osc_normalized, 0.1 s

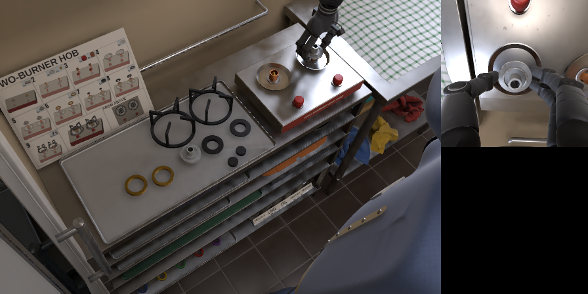R 647 -598 107, 0 0 -100, 19 98 0, 60, tips 0 -42 176, 15 41 178, -15 41 178. Base. Camera 143 457 1229, 34 -40 -85, -71 -70 4

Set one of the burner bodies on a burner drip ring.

[0.000, 0.000, 0.000, 0.000, 0.000, 0.000, 0.17, 0.000, -0.010, 0.001, 0.000, 0.006, 0.000, 0.000, 0.007, -0.001, 0.000, 0.000, 0.000]
